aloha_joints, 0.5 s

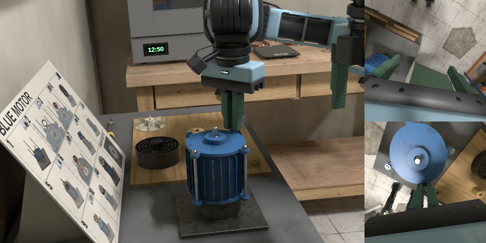R joints 131 23 -84 86 100 -101 -149, 534 -92 168, 0 0 -100, 56 -83 0, 9. L joints 143 36 -82 106 115 -105 76, 430 144 251, 0 0 -100, 0 100 0, 110. Torso joints 378. Base. Camera 837 624 479, -25 -90 -36, -95 29 -6
[2.490, 0.621, -1.425, 1.858, 2.014, -1.830, 1.321, 1.00, 2.278, 0.394, -1.472, 1.508, 1.745, -1.758, -2.594, 0.09, 0.378, 0.000, 0.000, 0.000]

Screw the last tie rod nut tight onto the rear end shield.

[2.488, 0.622, -1.426, 1.859, 2.013, -1.829, 1.320, 1.00, 2.308, 0.410, -1.519, 1.518, 1.774, -1.721, -1.786, 0.06, 0.379, 0.000, 0.000, 0.000]
